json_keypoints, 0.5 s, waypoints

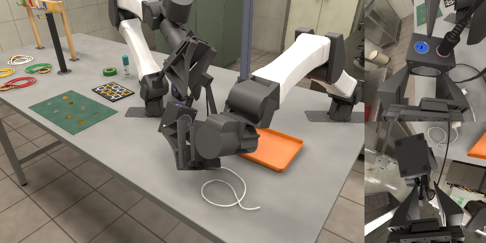R 311 -154 197, 77 46 -44, -63 62 -47, 40. L 356 -185 125, -40 -77 -49, -60 63 -50, 60. Camera 898 -97 488, -84 -11 -52, -11 99 -4
{"right": {"points": [218.3, -208.9, 249.6, 330.0, -172.5, 211.1, 292.5, -135.8, 183.0]}, "left": {"points": [403.6, -92.7, 184.1, 331.5, -160.3, 105.1, 379.5, -210.5, 144.7]}}

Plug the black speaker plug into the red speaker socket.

{"right": {"points": [182.0, -265.3, 261.4, 302.9, -245.4, 245.5, 277.1, -199.7, 217.4]}, "left": {"points": [403.1, -92.4, 181.1, 334.3, -162.8, 104.0, 375.9, -206.9, 139.0]}}
